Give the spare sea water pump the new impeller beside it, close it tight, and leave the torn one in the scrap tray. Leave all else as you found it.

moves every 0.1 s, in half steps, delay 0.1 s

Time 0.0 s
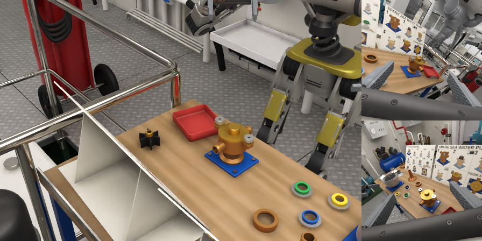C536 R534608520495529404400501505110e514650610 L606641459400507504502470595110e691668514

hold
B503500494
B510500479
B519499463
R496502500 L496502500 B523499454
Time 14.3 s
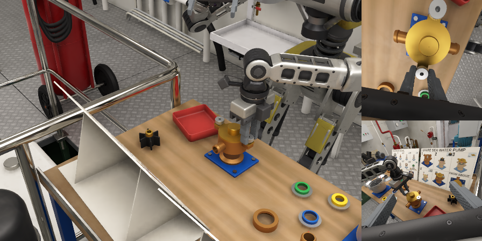C536 R519608526482529406402501519110e511650618 L542667458500600500569500572024e614618459

L498500499500388500500
L498500499500388500500
L498500499500388500500
L498500499500388500500
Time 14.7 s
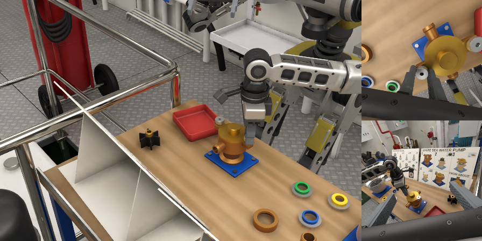C536 R519608526482529406402501519110e511650618 L542667458500600500494500600024e614620459

L498500499500388500500
L498500499500388500500
L498500499500388500500
L498500499500388500500
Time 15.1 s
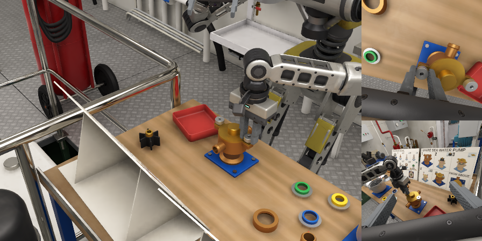C536 R519608526482529406402501519110e511650618 L542667458500600500416500554024e613623460

L498500499500388500500
L498500499500388500500
L498500499500388500500
L498500499500388500500
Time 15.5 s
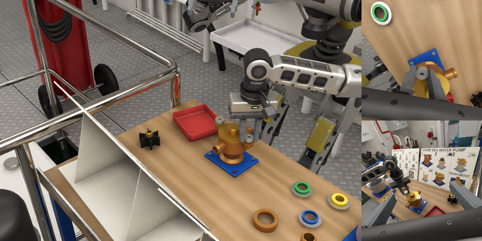C536 R519608526482529406402501519110e511650618 L542667458500600500401500485024e613624460

L498500499500388500500
L500500500500390500500
L500500500500396500510
L500500500500434500509
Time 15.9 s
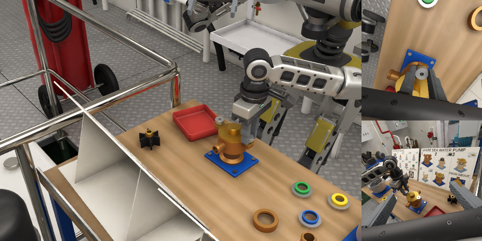C536 R519608526482529406402501519110e511650618 L542667458500600500444500417024e613627461

L500500500500476500500
hold
L500500500500508500500
L500500500500546500500
